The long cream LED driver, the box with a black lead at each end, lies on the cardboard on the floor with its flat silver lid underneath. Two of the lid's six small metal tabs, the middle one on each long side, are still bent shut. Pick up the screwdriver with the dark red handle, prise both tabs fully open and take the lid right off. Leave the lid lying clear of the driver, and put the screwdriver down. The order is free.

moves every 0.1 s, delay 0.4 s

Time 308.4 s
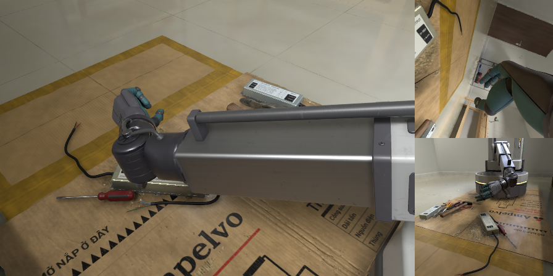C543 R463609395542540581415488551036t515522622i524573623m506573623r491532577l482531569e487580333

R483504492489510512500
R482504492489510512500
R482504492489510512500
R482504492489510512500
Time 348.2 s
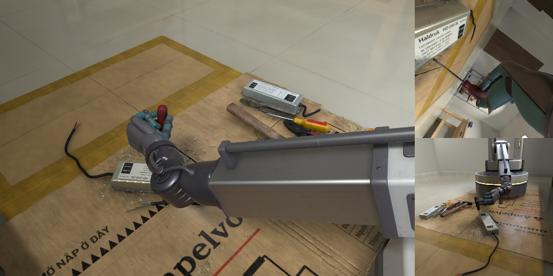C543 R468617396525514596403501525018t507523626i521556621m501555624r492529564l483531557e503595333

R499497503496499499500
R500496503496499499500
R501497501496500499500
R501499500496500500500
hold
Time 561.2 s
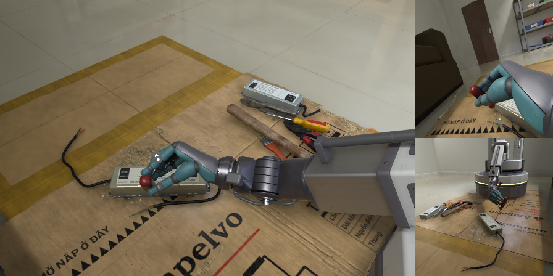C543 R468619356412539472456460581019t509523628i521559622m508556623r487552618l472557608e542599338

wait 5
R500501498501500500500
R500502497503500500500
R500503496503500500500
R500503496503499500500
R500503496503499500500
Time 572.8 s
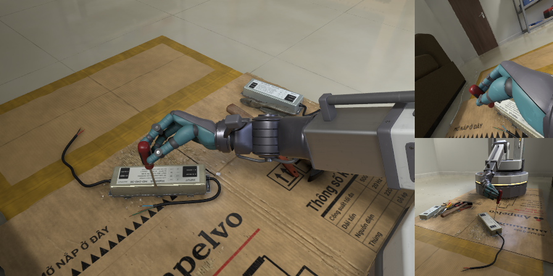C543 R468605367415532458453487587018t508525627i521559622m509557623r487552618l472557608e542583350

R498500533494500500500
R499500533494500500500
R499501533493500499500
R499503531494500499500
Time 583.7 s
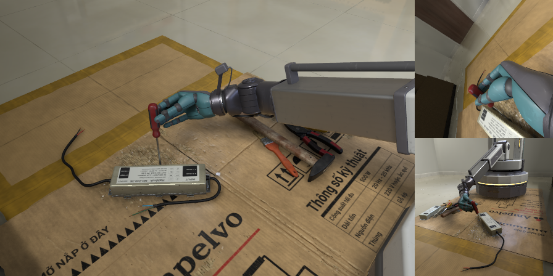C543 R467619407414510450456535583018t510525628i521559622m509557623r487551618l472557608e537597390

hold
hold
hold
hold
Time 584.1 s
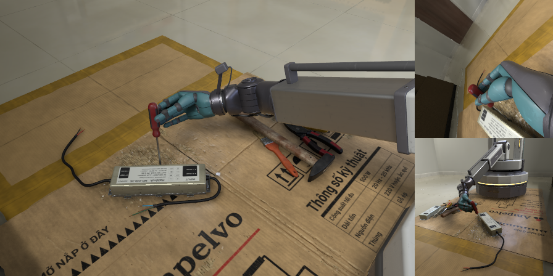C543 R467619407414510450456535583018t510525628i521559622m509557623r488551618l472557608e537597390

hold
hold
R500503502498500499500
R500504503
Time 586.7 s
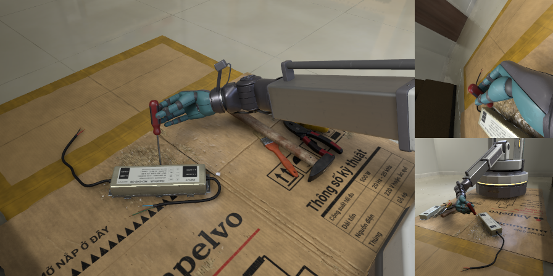C543 R467622412414505449457545578018t510525628i521559622m509557623r488551618l472557608e537599396

hold
hold
hold
hold
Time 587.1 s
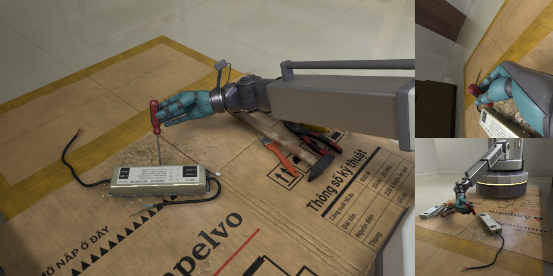C543 R467622412414504449457546578018t510525628i521559622m509557623r488551618l472557608e536599396

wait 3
R500501497501499500500
R500500496503499500500
R500499495504500500500
R500499494503500500500
R500499494503500500500
R500499495503500500500
R500499495504500500500
R500499495504500500500
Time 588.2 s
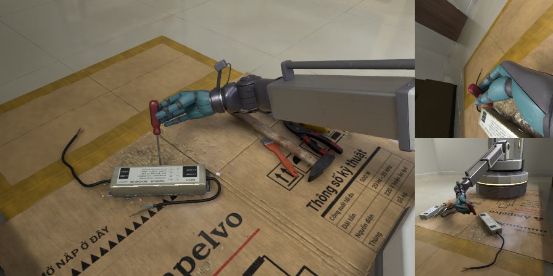C543 R467621411414506450457543579018t510525628i521559622m509557623r488551618l472557608e537599395

R500499495503499500500
R500499495503499500500
R500499495503500500500
R500500495503500500500
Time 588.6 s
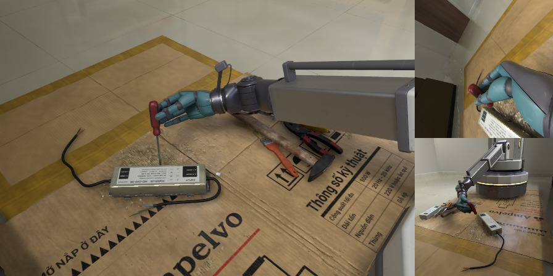C543 R467620409414508450457539581018t510525628i521559622m509557623r488551618l472557608e537598392

R500500495504500500500
R500500495504500500500
R500499495503500500500
R500499495503500500500
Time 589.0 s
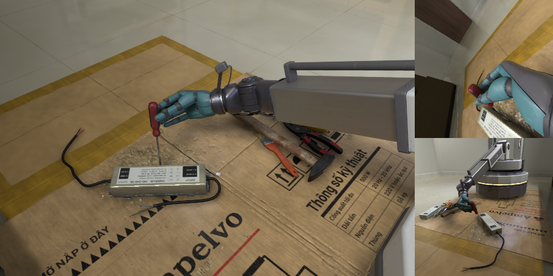C543 R467619407414510450456536583018t510525628i521559622m509557623r488551618l472557608e537597391

R500500495503500500500
R500500495503500500500
R500499495504500500500
R500499495504499500500
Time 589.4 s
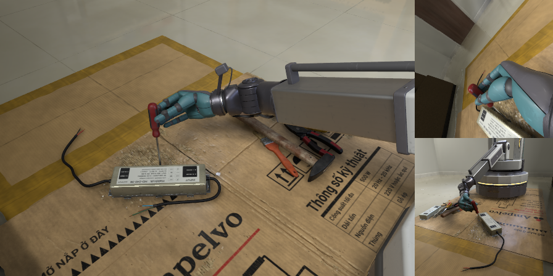C543 R467619406414513451457532584018t510525628i521559622m509557623r488551618l472557608e537596388

R500499495503499501500
R500499495503500501500
R500499495503500500500
R500499496503500500500
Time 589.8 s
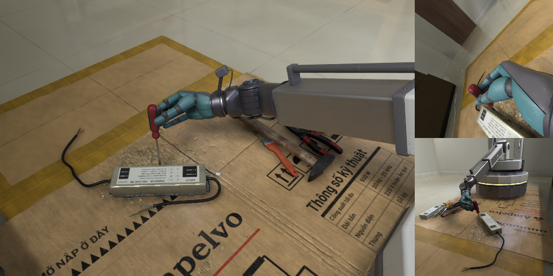C543 R467618404414515452457527586018t510525628i521559622m509557623r488551618l472557608e537595386

R500498496503500500500
R500499496503500500500
R500499496503500500500
R500499496503500500500
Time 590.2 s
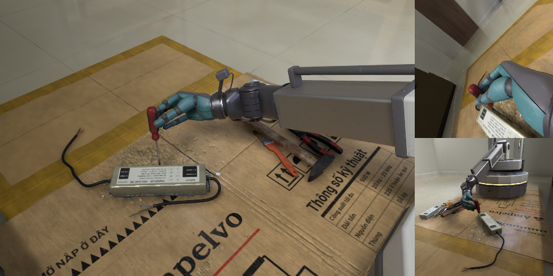C543 R467618402414517452456524587018t509525628i521559622m509557623r488551618l472557608e538595384

R500498495504500500500
R500499496503500501500
R500499497502500501500
hold
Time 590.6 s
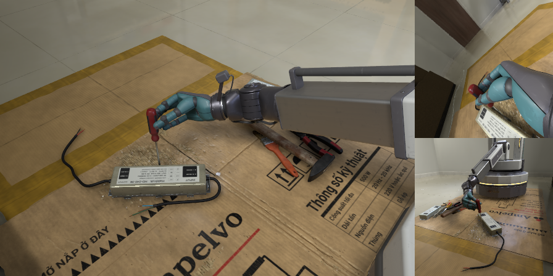C543 R467617400414519453456520588018t509525628i521559622m509557623r488551618l472557608e538595382

hold
hold
R500501500
R500502500
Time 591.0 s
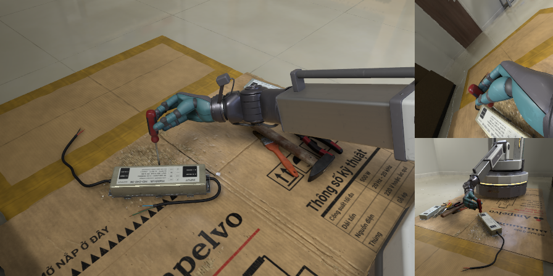C543 R467617398414521454456516588018t509525628i521559622m508557623r488551618l472557608e538595380

hold
hold
hold
hold
hold
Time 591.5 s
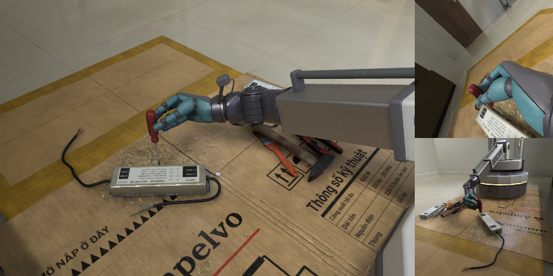C543 R467617398414520454456516588018t509525628i521559622m509557623r488551618l472557608e538595380

hold
hold
hold
R500502500
R500503500
R500503500
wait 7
R500503501499500499500
R500504503497500499500
R500504504497500500500
R499504504497500500500
R500504504497500500500
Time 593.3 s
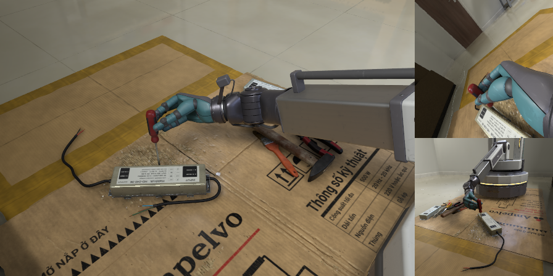C543 R467618399414520454456516588018t510525628i521559622m509557623r488551618l472557608e538595380

R500504505496500499500
R500504505496500499500
R500503505497500500500
R500503504497500500500
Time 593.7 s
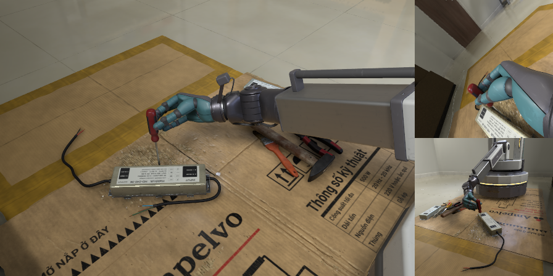C543 R467618400414518453456520588018t511525628i521559622m509557623r488551618l472557608e538596383

R500504504497500500500
R500503503498500499500
hold
hold
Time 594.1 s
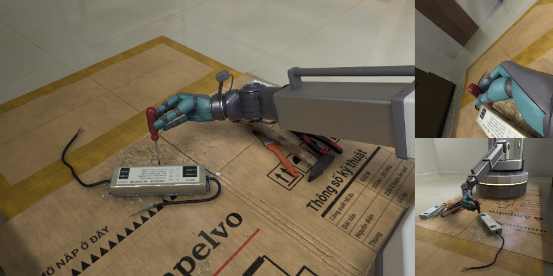C543 R467619402414516452456524586018t511525628i521559622m509557623r488551618l472557608e537596385

R500502500500500500500
hold
hold
hold
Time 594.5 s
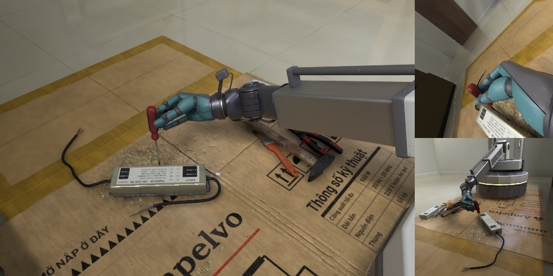C543 R467619403414515451456527586018t511525628i521559622m509557623r488551618l472557608e537596386

hold
R500496500
R500490500
R500486500
R500482499501500500500
R500479492506500500500
R500475486511499501500
R501474482514498502500
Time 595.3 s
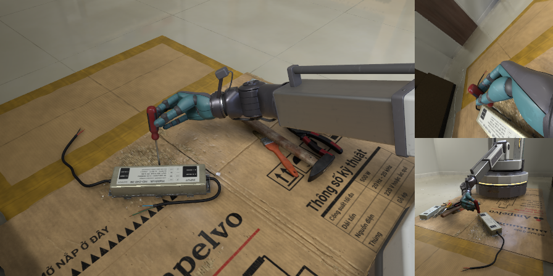C543 R467616403414515451456527586017t507526627i521559622m508557623r488551618l472557608e537593385

R502477481514495502500
R501487482512490502500
R501496485509485502500
R501503487507483503500
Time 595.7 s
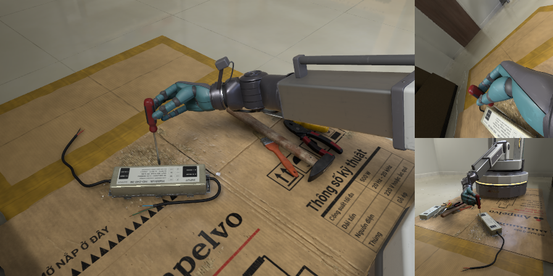C543 R467608399414520453456517588017t507526627i521559622m509557623r488551618l472557608e538585380

R502504488506482503500
R502505488506482502500
R501505488507482502500
R501505487507482502500
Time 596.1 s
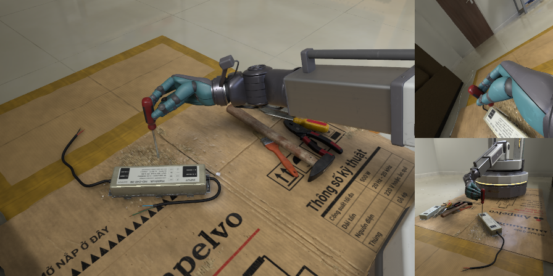C543 R468603392422526444442502582017t507526627i521559622m509557623r488551618l472557608e539584381

R501505487506482502500
R501505487506482502500
R500504487506482502500
R500504487507482502500
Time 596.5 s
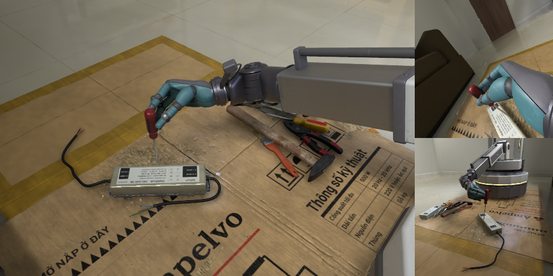C543 R468605386437530428424492564017t507526627i521559622m509557623r488551618l472557608e536586388

R501505487507482502500
R501505486506482502500
R500505486506482502500
R500505486507482502500
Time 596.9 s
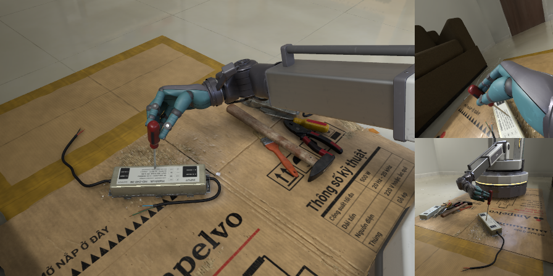C543 R469607379456536418410485542017t507526627i521559622m509557623r488551618l472557608e531588393

R500504486507482502500t500506499
R500504485506482501500
R500505486506482501500
R501505486507482502500
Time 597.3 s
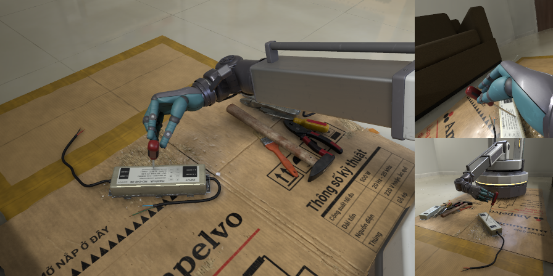C543 R471610373477543413403480516002t508537626i521559622m507549620r488551618l472557608e523588397

R501504486506483502500
R500502491504489501500
hold
hold
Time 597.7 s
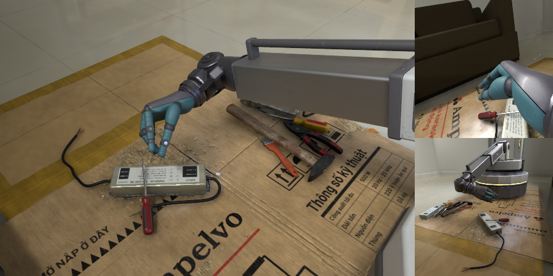C543 R471612367498551414403477488001t508538626i521559622m507549620r488551618l472557608e513587398

hold
hold
hold
hold
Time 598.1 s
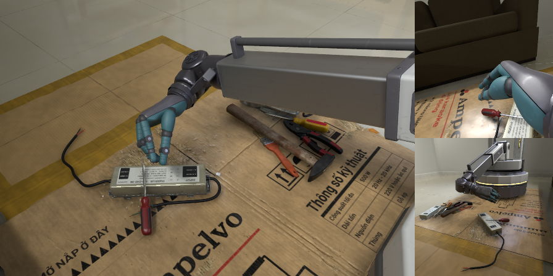C543 R472613364509556417406477475001t508538626i521559622m507549620r488551618l472557608e509586398

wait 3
Rt501500500i500504501m499500500r500506502l500503500
Rt509491499i500508501m499510501r501508500l501512501
Ri500508501m498509500r501510501l500514500
Rt507491497i500508501m498509501r501519504l501516499
Rt501486497i500508501m498512502r500519504l503512499
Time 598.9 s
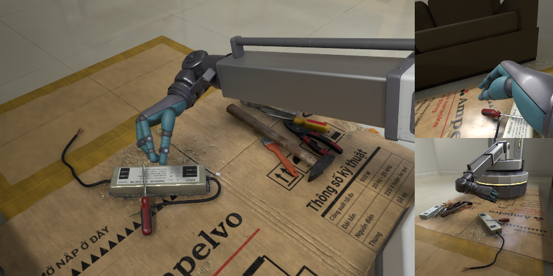C543 R472613364508556417406477475002t508538626i521559622m507549620r488552618l472558608e509586398

Rt499487497i500508500m499513502r499519502l502509499
Ri500508500m500513502r498520500l500507499
Ri500508500m500511501r498520499l498506499
Ri500508500r498519497l498506498
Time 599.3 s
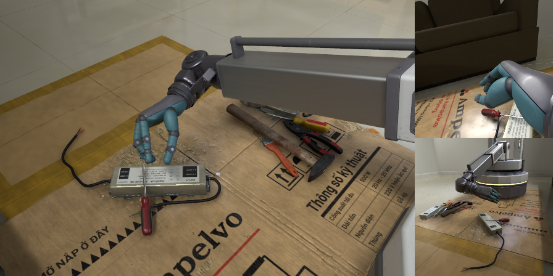C543 R472613364508556417406477475023t516528624i521570624m504561621r489571622l474575607e509586398

Rr499519495l498506498
Rm500502500r499519494l498506498
Ri500502500r499518493l498507498
Rr498518491l498509497
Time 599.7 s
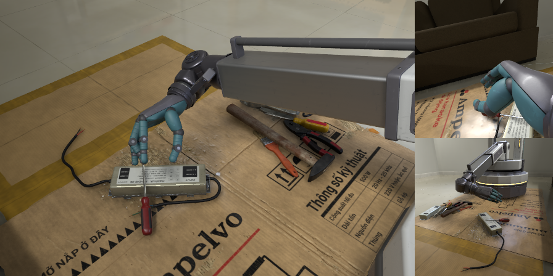C543 R472613364508556417406477475045t515518622i521580624m504576623r486595621l473584606e509586398

R502501500500500499500r498515491l498510496
R505503499500501495500r499513491
R508507499500503489500r499509492l498506497
R513510499500505482500r499507494l498506497
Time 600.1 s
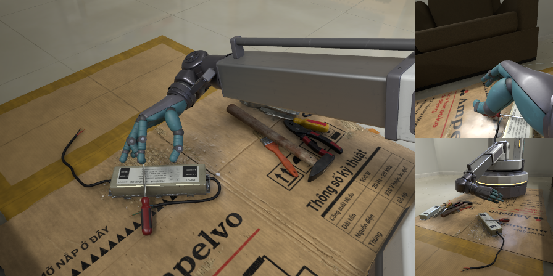C543 R472613364508556417406477475048t515517622i521583624m504578623r485618613l470592603e509586398

R518514499501508476500r499507492l498506496
R522517500502511471500r499509490l498505496
R526520501503514467500l498505496
R530522503504517464500r500504495l499505496
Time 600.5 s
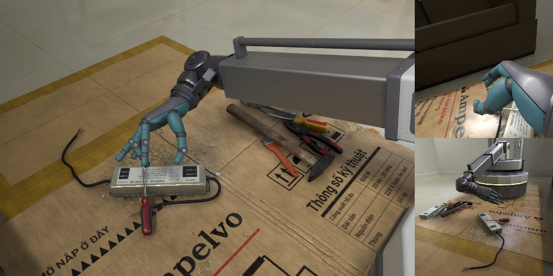C543 R475615364513554417403491479048t515517622i521583623m504578623r483632603l468601599e512586397

R535524505506521462500l499505496
R539525508509525461500l498506495
R542525511511528461500t500501500l498507493
R545523515514532462500l498506494
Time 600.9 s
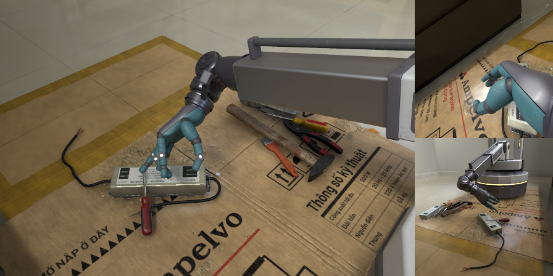C543 R486623364521548415407537498048t515517622i521583623m504578623r482641594l466608594e519584392

R550525520516535462500r486503497l498505495
R498501499499499501500r485506493l499503496
hold
hold
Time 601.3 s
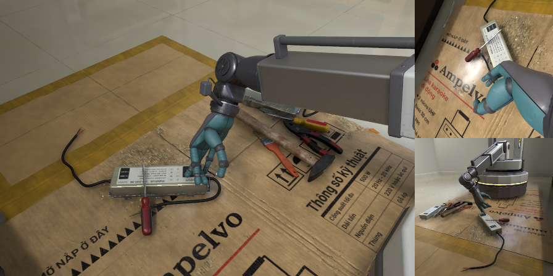C543 R501630368511553416443573538048t515518622i521583623m504578623r499640594l464616587e530577384

R499500500
hold
hold
hold
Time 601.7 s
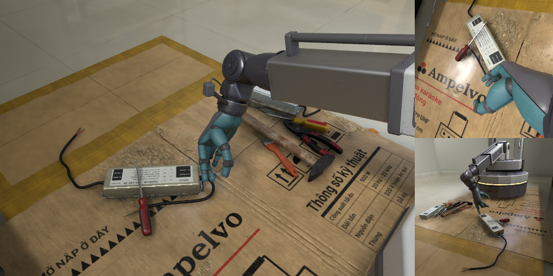C543 R501631368511554416442572538047t515518622i521583623m504578623r483645588l463619584e531577384

hold
hold
hold
hold
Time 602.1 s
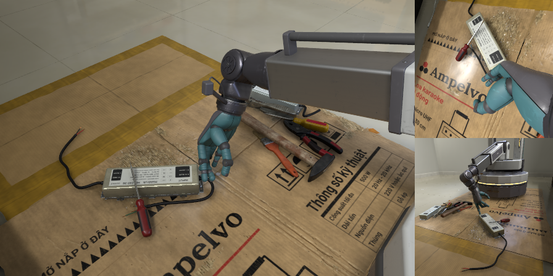C543 R501630368511552416442573537047t515519622i521583623m504578623r483646587l463619584e530578384

R502492500
R505482501
R507474501499499500500
R509466501499500500500
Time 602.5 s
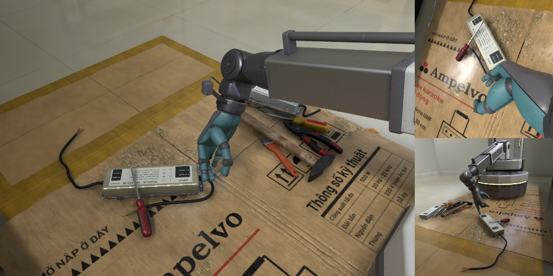C543 R501630368511552416442573537047t515519622i521583623m504578623r483646587l463619584e530578384

R511465503501502499500
R514467504502505497500
R517476506505510496500
R518487508508514495500
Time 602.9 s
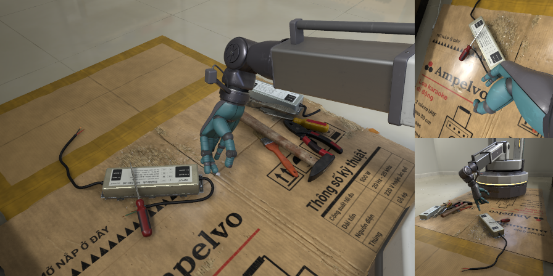C543 R503620369512552415442573537047t515519622i521583623m504578623r484646587l463619584e533569384

R518495508509515494500
R518499508509515493500
R518500508510515493500
R517500508510516494500
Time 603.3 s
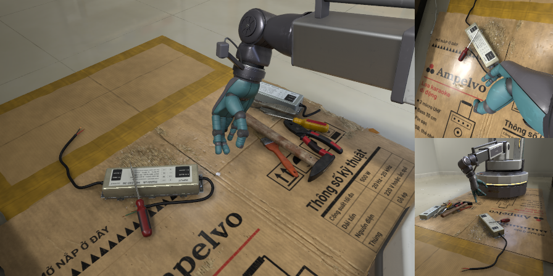C543 R510610371503558419452572549047t515519622i521583623m504578623r484646587l463619584e541557381

R517499508510516494500
R517499508510515494500
R516499508510515494500
R516500507510515494500
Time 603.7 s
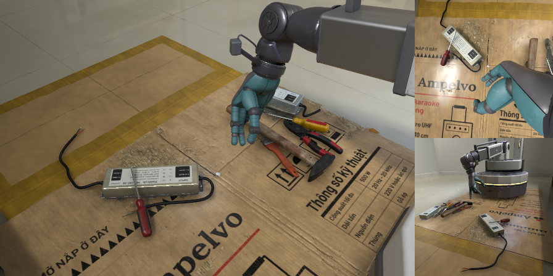C543 R517610375492569428472568568047t515519622i521583623m504578623r484646587l463619584e548553374

R516500507510515493500
R517500507510515493500
R516499508511516494500
R516500507510516494500
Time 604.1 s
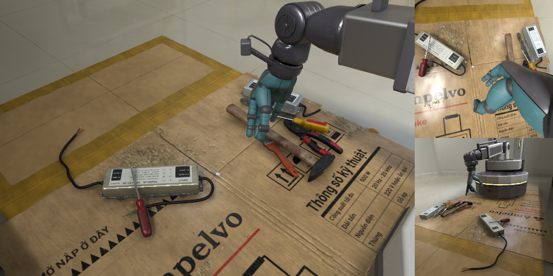C543 R524610379483579441494559581047t515519622i521583623m504578623r484646587l463619584e553550367

R516500507510515494500
R516500507510515493500
R516500507510515493500
R516500507510516493500
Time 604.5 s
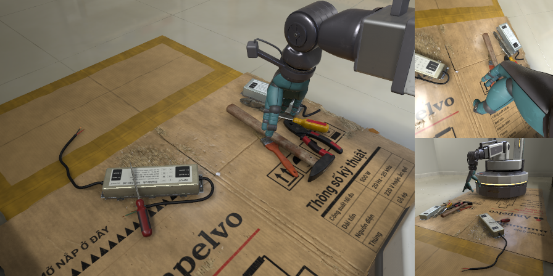C543 R530610382479588458519546587047t515519622i521583623m504578623r484646587l463619584e555549360

R515501507510516494500
R515501507510515494500
R515501508510515494500
R516501508510516493500
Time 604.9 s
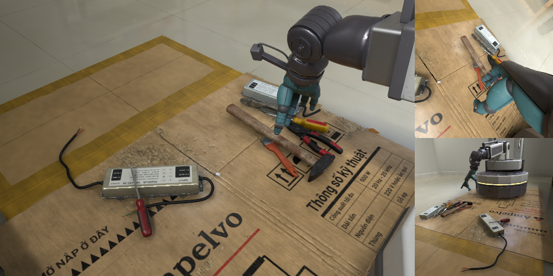C543 R537610386481595476542530586047t515519622i521583623m504578623r484646587l463619584e555549355

R518504509510516493500
R521509511509515494500
R525519513507511495500
R527526514505507497500
